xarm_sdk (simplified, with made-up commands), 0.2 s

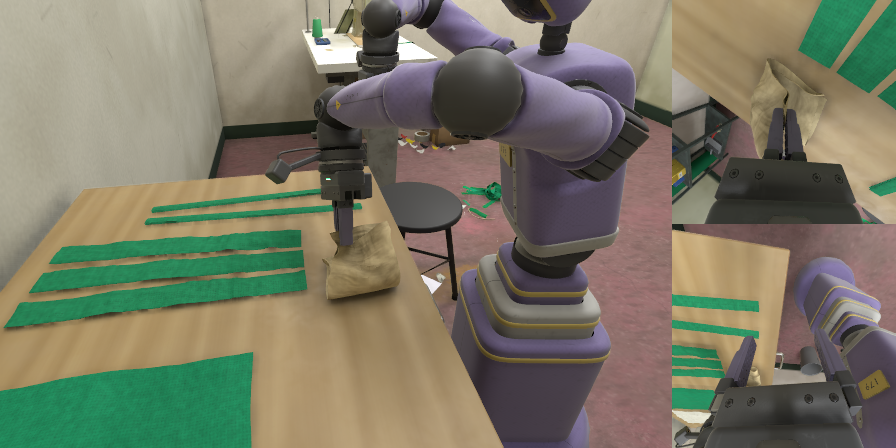R 339 -112 134, 0 0 -100, -91 -42 0, 68. L 401 192 64, -4 44 -90, 45 -80 -41, 3. Camera 387 685 401, 4 -84 -54, -100 -3 -3
right.set_servo_cartesian([338.9, -111.8, 133.5, -179.8, 0.1, -65.3])
right.set_gripper_position(850)
left.set_servo_cartesian([400.6, 191.8, 63.6, -155.5, -9.5, 24.9])
left.set_gripper_position(34)

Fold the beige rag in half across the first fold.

right.set_servo_cartesian([339.1, -111.5, 133.2, -179.9, 0.1, -65.3])
left.set_servo_cartesian([405.3, 180.7, 44.7, -155.2, -9.9, 25.4])
left.set_gripper_position(52)
